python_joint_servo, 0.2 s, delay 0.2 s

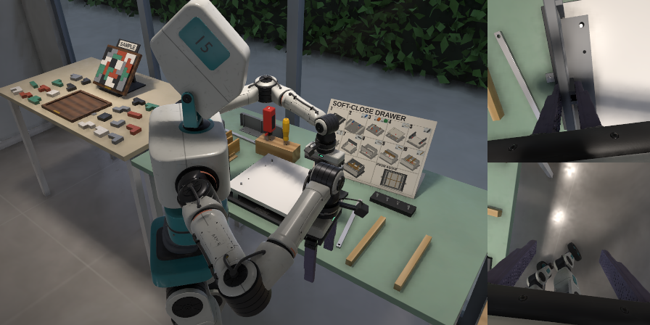R joints 109 82 -87 123 -75 106 85, 331 -360 213, 0 0 -100, -67 -75 0, 110. L joints 95 20 -97 86 95 -85 106, 489 67 98, 0 0 -100, -65 76 0, 22. Torso joints 400. Base. Camera 39 -1077 1027, 12 82 -56, 98 -17 -4
right.servo_j([1.906, 1.427, -1.523, 2.151, -1.311, 1.856, 1.492])
right.gripper.move(0.110)
left.servo_j([1.655, 0.357, -1.698, 1.507, 1.661, -1.476, 1.850])
left.gripper.move(0.022)
torso.move(0.400)
base.move(0.000, 0.000, 0.000)

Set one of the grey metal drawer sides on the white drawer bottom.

right.servo_j([1.906, 1.428, -1.522, 2.152, -1.311, 1.856, 1.491])
left.servo_j([1.640, 0.356, -1.704, 1.504, 1.649, -1.463, 1.850])
left.gripper.move(0.000)
